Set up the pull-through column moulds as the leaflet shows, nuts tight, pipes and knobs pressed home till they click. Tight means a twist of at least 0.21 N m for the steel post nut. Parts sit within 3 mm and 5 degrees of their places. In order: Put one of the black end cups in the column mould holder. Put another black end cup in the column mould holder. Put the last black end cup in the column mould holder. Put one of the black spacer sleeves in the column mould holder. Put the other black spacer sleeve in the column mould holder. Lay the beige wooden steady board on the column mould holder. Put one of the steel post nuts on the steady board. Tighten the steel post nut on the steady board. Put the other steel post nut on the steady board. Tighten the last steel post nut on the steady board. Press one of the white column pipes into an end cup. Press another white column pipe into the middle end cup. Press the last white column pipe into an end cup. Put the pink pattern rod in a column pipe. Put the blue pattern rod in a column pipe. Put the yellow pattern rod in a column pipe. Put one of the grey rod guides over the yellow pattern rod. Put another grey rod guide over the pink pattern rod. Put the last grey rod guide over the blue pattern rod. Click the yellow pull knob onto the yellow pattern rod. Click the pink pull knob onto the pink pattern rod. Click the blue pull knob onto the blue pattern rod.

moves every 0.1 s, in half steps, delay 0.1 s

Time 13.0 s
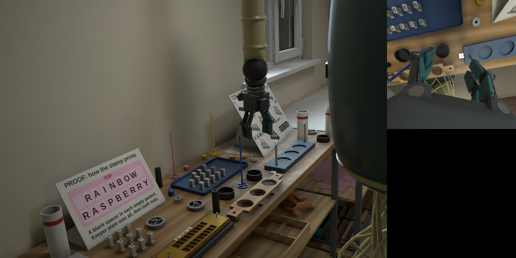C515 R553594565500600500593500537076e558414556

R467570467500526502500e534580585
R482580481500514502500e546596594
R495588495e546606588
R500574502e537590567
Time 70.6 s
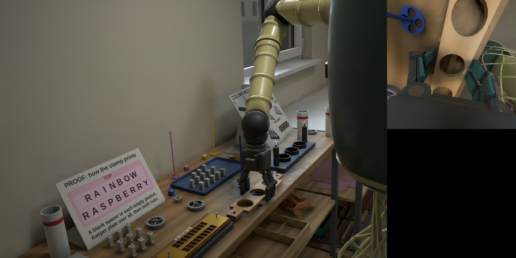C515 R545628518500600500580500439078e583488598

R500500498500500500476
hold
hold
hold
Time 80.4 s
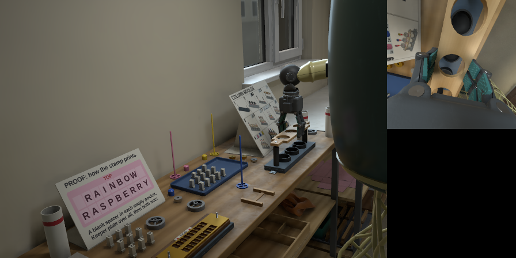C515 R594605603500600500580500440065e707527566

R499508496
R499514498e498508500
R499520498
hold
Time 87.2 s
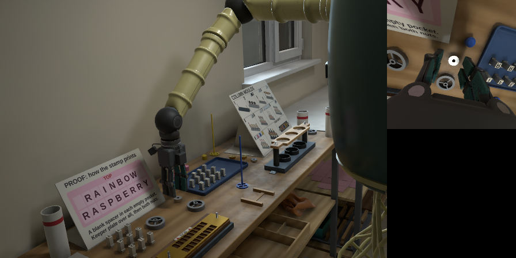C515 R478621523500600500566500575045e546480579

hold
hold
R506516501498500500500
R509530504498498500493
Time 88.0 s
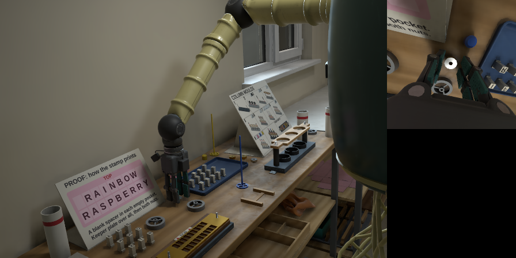C515 R480627524500600499565500576038e545485579

hold
R500498500500500500476
hold
hold
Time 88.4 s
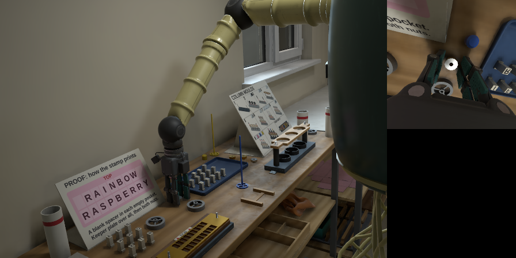C515 R480629524500600499565500576037e545486578

hold
hold
hold
R502474500
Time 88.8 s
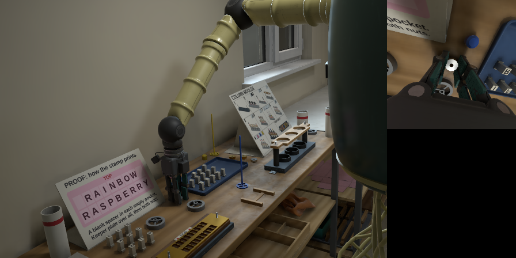C515 R480629524500600499565500576023e545486578

R507448506
R519438515
R536444530
R556456547
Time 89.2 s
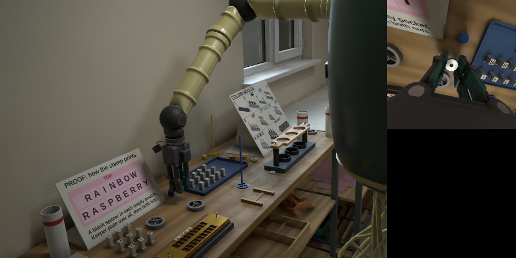C515 R482619526500600499565500576023e549479581

R571464561499498498500e589476547
R579468563e603478551
R581468562500498500500
R584472560
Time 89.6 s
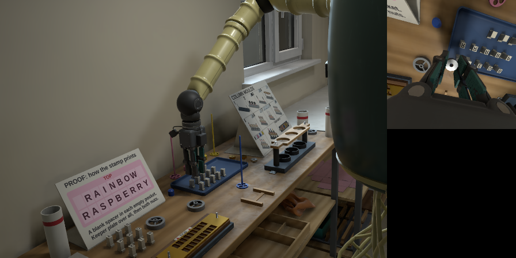C515 R498611539500600499565501576023e568473591

R584474558500498498500
R587478557500496498500
R589480556
R590480552e626504524
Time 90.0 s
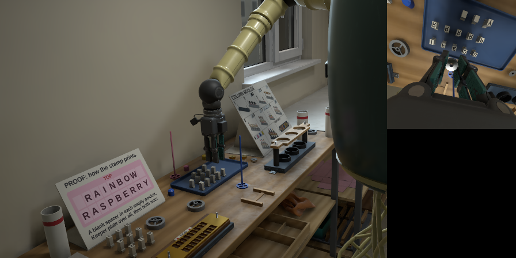C515 R514606550500600499563501577023e592469598

R593478550502498499500
R595478549
R593480546500498498500
R587482539
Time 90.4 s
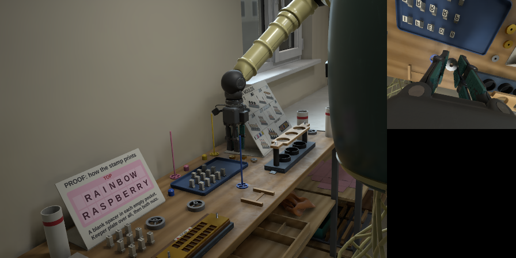C515 R536601562499600499562501578023e621471602

R578482534501498496500e637554489
R571486530e628566483
R564490524
R557492519
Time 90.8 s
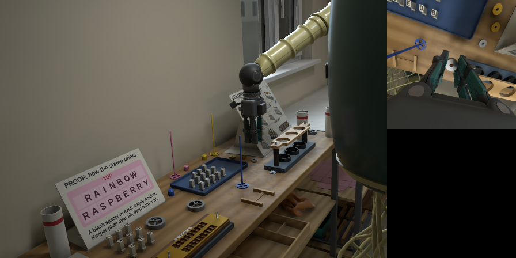C515 R552597570500600498561501579023e652483600

R555496518e609600462
R555498520502498499500e602596454
R555502518e588580452
R544502513
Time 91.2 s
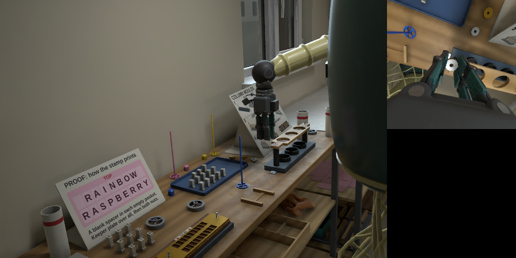C515 R564596574500600499560501580023e677504591

R531502510
R517502506500500498500
R511502505
R506500501
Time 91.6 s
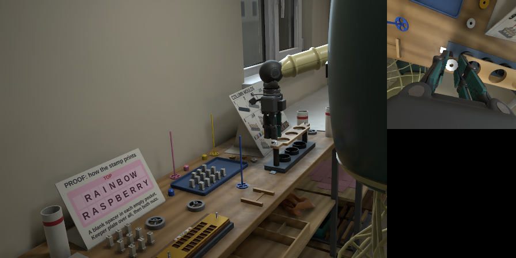C515 R570597575500600499560501580023e687513584

hold
hold
hold
hold
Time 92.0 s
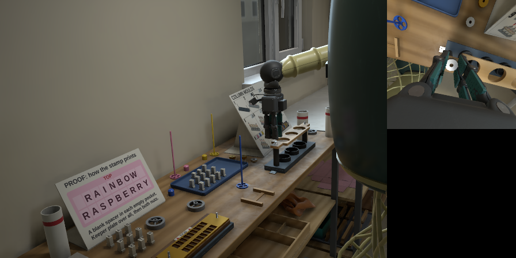C515 R571597576500600499560500580023e688513584

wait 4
R499498498
hold
hold
R505504489501500502500
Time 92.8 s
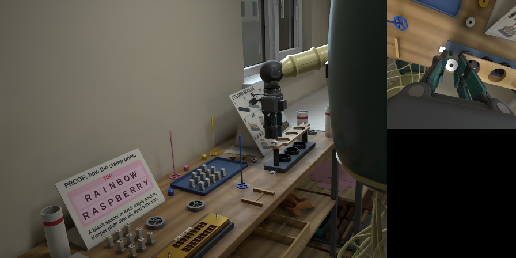C515 R570597576500600499560500580023e687513584

R509510480
R508510484501500502500
R503506495
R500506500
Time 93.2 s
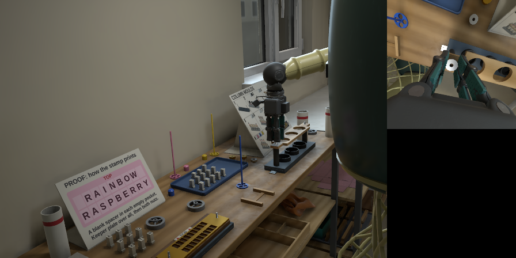C515 R572599573499600500560501580023e689515583

R498508500
R498510500
R499512498
R499508498
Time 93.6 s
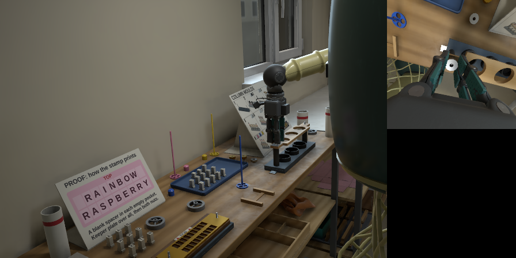C515 R572601573499600500560501580023e689514583

hold
hold
R499502498500544502500
R499504498500588502500e504524491
R499504498498606501500
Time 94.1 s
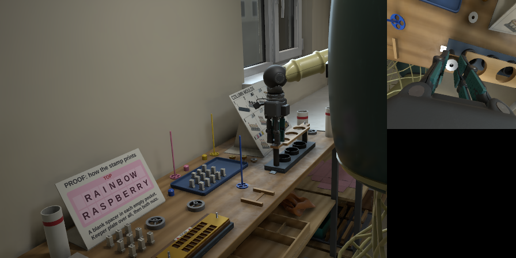C515 R572601573499600500563501578023e689515583

R497504497498608501500e507536487
R497504497498608501500
R497502497497608503500e511544480
R499504498499608504500e510550476
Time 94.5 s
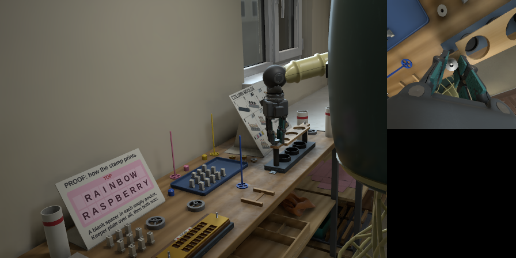C515 R572601573500600500600500501023e690521580

R499504498499608504500e511556472
R497504497499608504500e509560471
R497504497498608501500e508566469
R497504497498608501500
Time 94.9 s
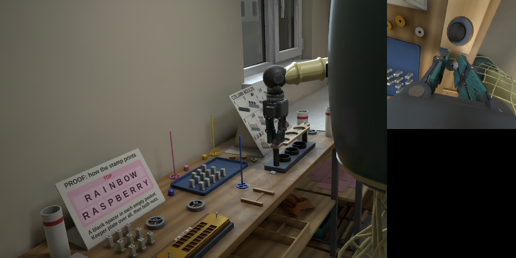C515 R572601573500600500570500429023e692532576

R497504497499608504500e504576460
R499504498499608504500e504584453
R499504498499608504500e498586450
R499504498498608501500e492584450
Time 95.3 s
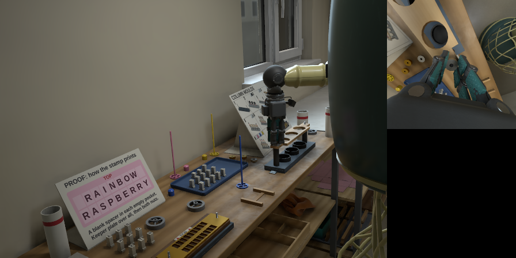C515 R572601573499600500498500400023e692547568

R497504497498610501500e487588447
R497504495498610501500e482590442
R499504496497606503500e478588439
R499504496497600503500e476584438
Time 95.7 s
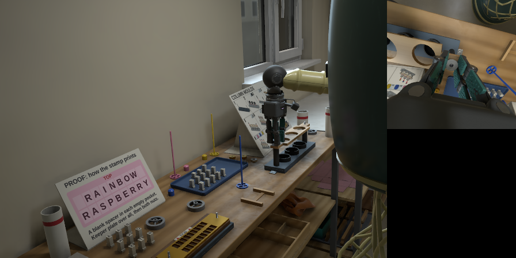C515 R572601573500600500427500432023e689564558

R499504496498594501500e482556458
R497504495498592501500e488532474
R499504496498590501500e498510491
R499504496498590501500e507494504
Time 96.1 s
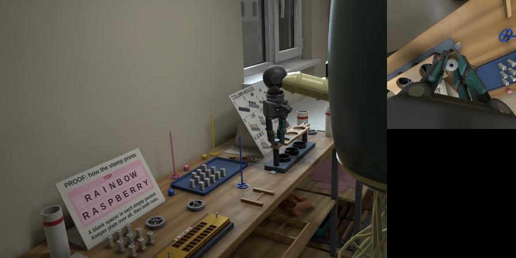C515 R572601573499600500400499496023e685576550

R499504496500590502500e503500497
R499504496500590502500e500506494
R499504496498590501500e501504494
R499504496498590501500e497514487
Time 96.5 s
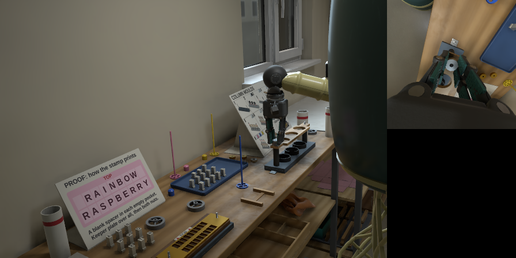C515 R572601573499600500415499552023e686576550

R499504496500574502500
R499504496500538502500
hold
hold
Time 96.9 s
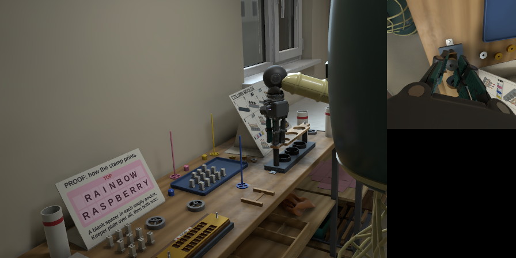C515 R572601573499600500457499590023e684579547

R499504496498500500511
hold
hold
hold
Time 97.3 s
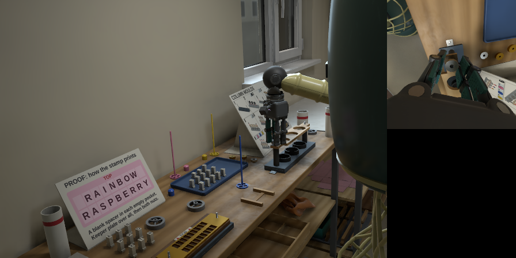C515 R572602573499600500457500590034e684580547

R500498498500496502500
R498498500502460500500
R498498500502416500500e528430552
R500498500502394500500
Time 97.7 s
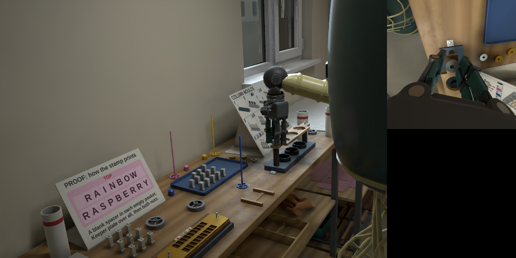C515 R572602573499600500447499585034e686577549

R500500500500390500500e527412558
R500498500500390500500e519414554
R500498500502390500500e514416549
R500498500502388500500e511416546
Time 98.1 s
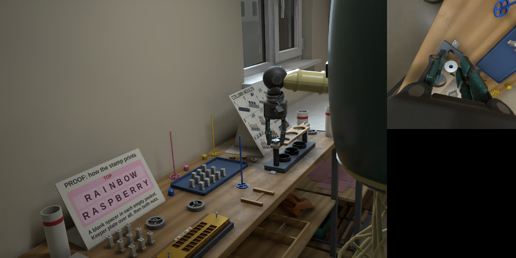C515 R572602573499600500402499521034e691558562

R500498498500390500500e506422541
R500498500500392500500e500424539
R498498500502392500500e499430535
R498498500502390500500e496434532
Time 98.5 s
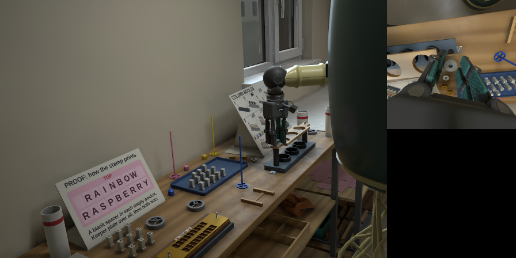C515 R572602573499600500418499442034e693540572

R500498498500390498500e495442528
R500498500500390498500
R500500500502390500500e491450520
R500500500502392500500
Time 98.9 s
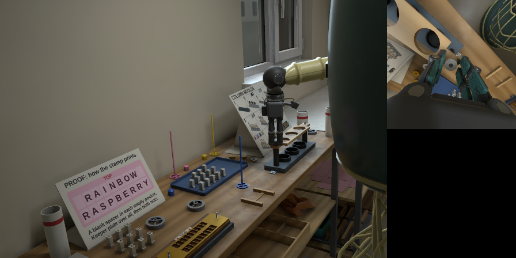C515 R572602573499600500487500401034e691527578

R500498498500394498500e494466515
R498498500500396498500
R498498500502396500500
R500500498502396500500
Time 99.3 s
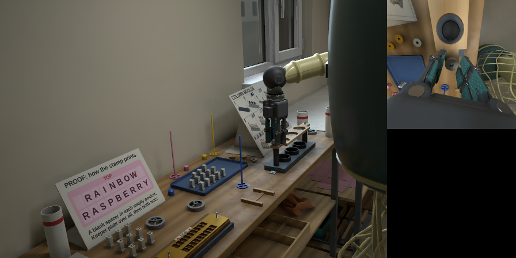C515 R572602573499600500554500416034e689518582

R500500498502396499500e494478509
R500498500502396499500
R500498500500396498500
R500500498500394498500
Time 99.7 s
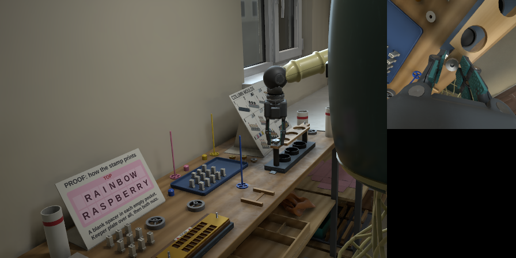C515 R572602573498600500599502488034e688513583

R499500498502394499500
R498498500502396499500e497494503
R500498500502396500500
R500500498500396500500
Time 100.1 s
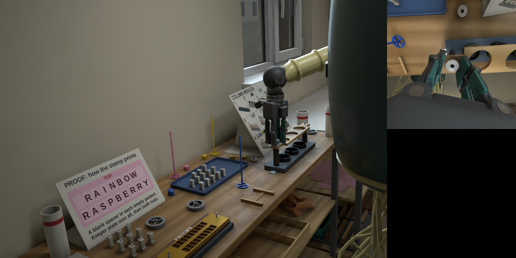C515 R572602573499600500579501562034e687510585

R500500498500396498500
R498498500502408499500
R500498498502448499500
R500498498
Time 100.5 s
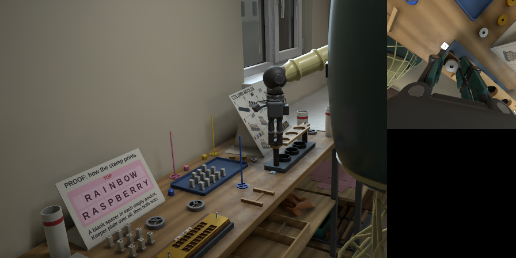C515 R572602573499600500516501599034e686507586

hold
R498500500500500500478
hold
hold
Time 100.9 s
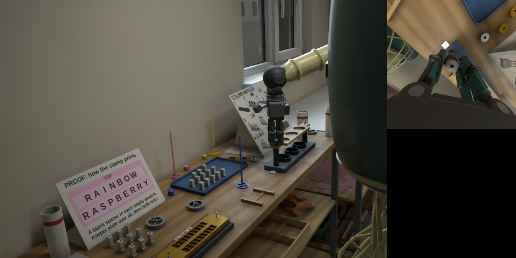C515 R572602573499600500508500600033e686507586

hold
hold
hold
R499498498500514502500
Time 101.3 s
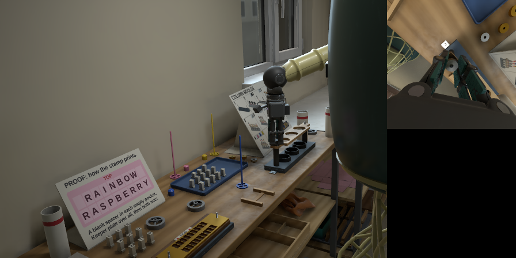C515 R572602573499600500508500600023e686507586

R499498498500552502500
R499498498500588502500
R499498498498604501500
R497498497498606501500
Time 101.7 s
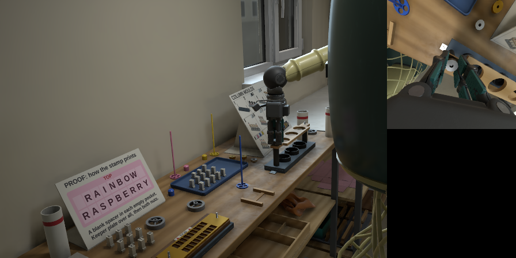C515 R572602573499600500551500586023e687508585

R497498497498604501500
R497498497498606501500e510522492
R497498497497606503500
R499498498499604504500
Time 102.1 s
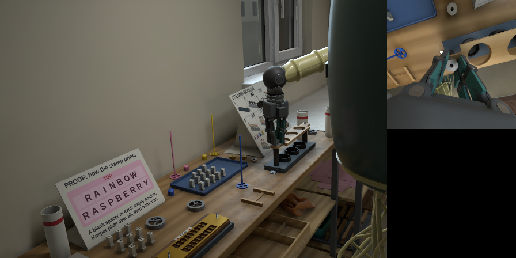C515 R572602573500600500597500525022e687510585

R497498497499604504500
R497498497498606501500
R497498497497606503500
R497498497499606504500e512534485
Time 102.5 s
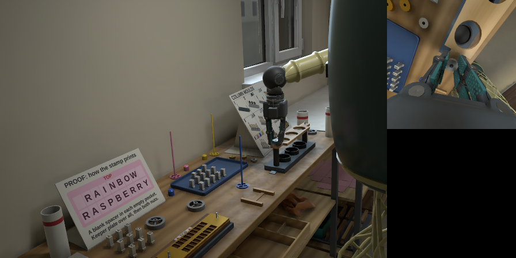C515 R572602573500600500586500449022e688514584

R497498497500604502500
R497498497500604502500
R497498497499606504500e511542480
R497498497499608504500e515554475
